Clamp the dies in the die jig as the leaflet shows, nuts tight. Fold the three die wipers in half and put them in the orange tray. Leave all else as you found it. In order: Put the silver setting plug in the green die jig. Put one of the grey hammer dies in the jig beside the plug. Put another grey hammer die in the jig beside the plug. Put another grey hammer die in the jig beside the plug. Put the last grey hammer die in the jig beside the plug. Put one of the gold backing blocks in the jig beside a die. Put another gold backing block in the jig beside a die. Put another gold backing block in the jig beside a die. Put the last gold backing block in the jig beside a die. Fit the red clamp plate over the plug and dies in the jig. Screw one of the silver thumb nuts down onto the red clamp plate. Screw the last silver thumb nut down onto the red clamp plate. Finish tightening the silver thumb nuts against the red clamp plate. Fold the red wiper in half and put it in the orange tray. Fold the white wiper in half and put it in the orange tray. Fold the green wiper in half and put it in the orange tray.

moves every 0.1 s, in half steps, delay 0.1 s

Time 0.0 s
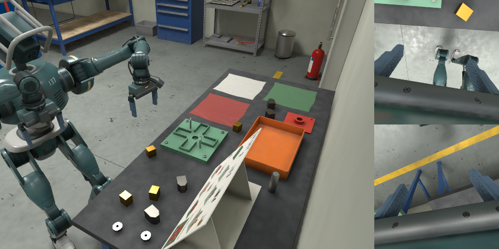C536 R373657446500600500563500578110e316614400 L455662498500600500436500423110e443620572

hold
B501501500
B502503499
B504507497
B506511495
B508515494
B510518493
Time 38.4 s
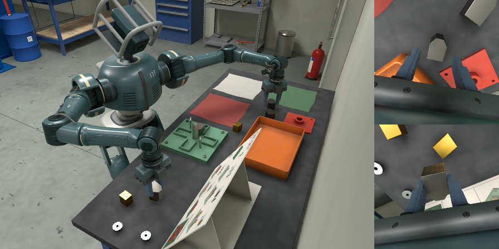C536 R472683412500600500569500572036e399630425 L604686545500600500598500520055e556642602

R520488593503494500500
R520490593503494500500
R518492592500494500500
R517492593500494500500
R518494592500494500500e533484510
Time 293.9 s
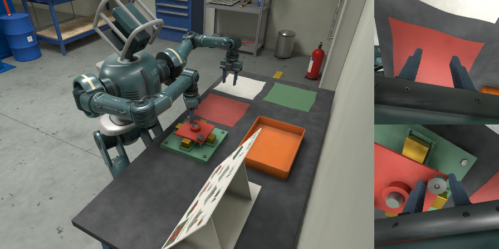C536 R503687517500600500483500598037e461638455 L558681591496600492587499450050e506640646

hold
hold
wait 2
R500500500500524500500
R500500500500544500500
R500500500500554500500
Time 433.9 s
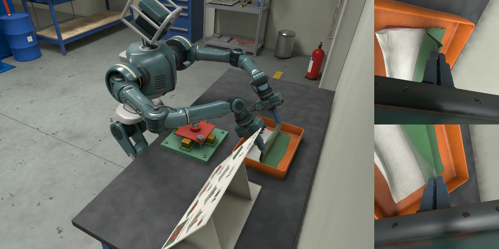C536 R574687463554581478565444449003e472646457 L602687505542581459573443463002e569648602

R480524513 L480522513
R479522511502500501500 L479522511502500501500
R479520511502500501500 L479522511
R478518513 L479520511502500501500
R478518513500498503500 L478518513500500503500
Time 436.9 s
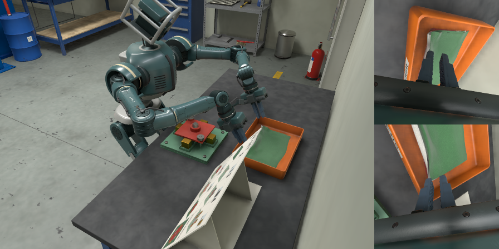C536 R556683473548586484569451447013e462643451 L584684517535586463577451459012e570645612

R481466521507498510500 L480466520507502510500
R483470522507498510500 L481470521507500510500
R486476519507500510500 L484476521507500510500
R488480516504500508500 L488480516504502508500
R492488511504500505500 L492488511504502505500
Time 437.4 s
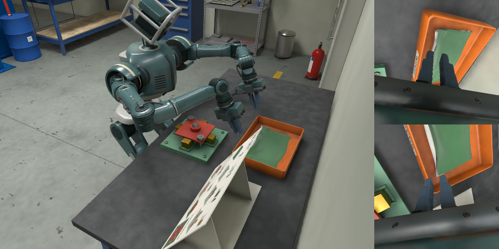C536 R551675478540591490574461445013e463639452 L580676522526591468580461455012e570641614

R495494506502498504500
hold
L500500500
hold
R497500500500500500540 L499498502502500501540
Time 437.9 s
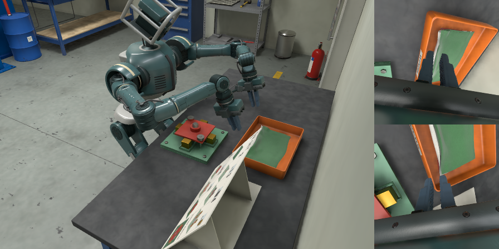C536 R550674479538592491575463446013e463639452 L579675523525592469581463454012e570641614

R487490500502500504540 L496492512502500504540
R471478498502498507540 L489486527504502505540
R454464495504496511540 L482476544507502508540
R439458494506494515540 L478472556510504510540
R429458491506494515535 L477472563510504513537
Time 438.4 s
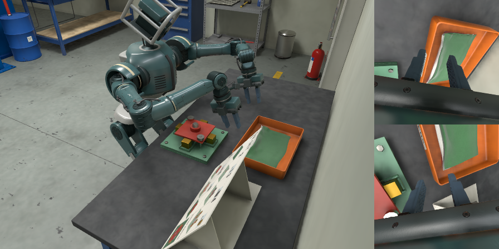C536 R545670479534594493578468446045e461637451 L577672529521594472581467452043e570640617

R424464490505494516500 L478474566510504513500
R421476488504494515500 L478478569510504510500
R419486484504492515500 L480486570511506508500
R416494482504492515500 L481492571513506510500
R416496479504492515500 L481492571513506510500
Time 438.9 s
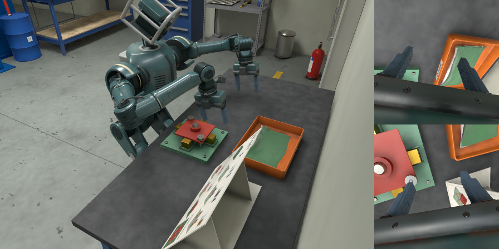C536 R522662476521598500585482451080e446634447 L571665548510598481581481445080e568637631

R417498477502492514500e440498490 L484492571511504508500
R417498477500492513500e436498492 L487494573511504508500
R418498476500492513500 L489496574512506507500
R419500474500492513500 L487496573511506506500
R422500471499492512500 L489496574511506506500
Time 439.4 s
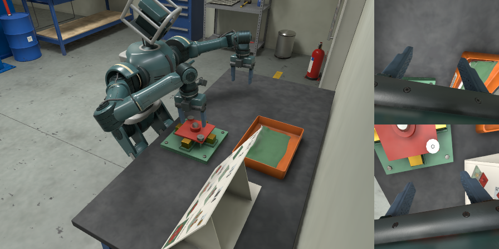C536 R501661470509600502590492457080e429635445 L567664567503599490580492440080e565638644

R422500471499492512500 L492498574512506504500e477498553
R429498471497492510500 L494500568510506503500
R439498474498494509500 L495500556508506503500
R454500481498496506500 L497500543506504502500
R468500486 L498500529504502501500
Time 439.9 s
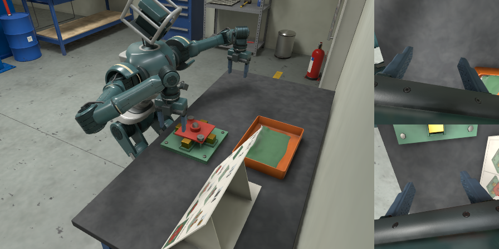C536 R483661464502600501593499463080e417637445 L566663583500600498577498436080e560638654

R483500492499498502500 L498500516
L501500506502500501500
L502500501
hold
hold
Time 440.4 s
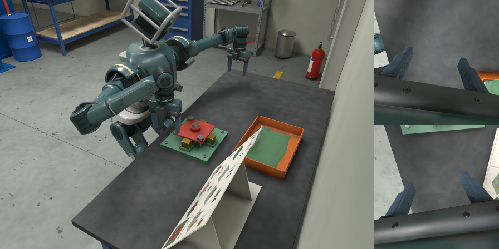C536 R479661462500600500593500464080e413637446 L566663588499600500576500435080e559638657

hold
hold
hold
hold
hold
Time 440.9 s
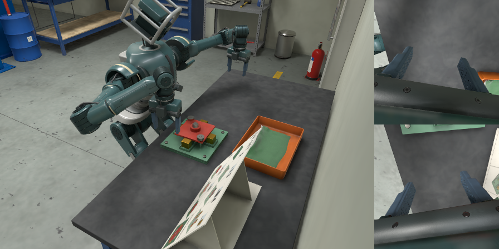C536 R479661462500600500593500464080e413637446 L566663588499600500576500435080e559638657

hold
hold
hold
hold
hold
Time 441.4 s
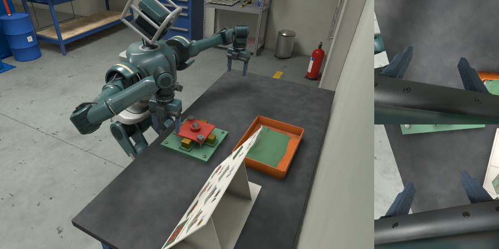C536 R479661462500600500593500464080e413637446 L566663588499600500576500435080e559638657

done
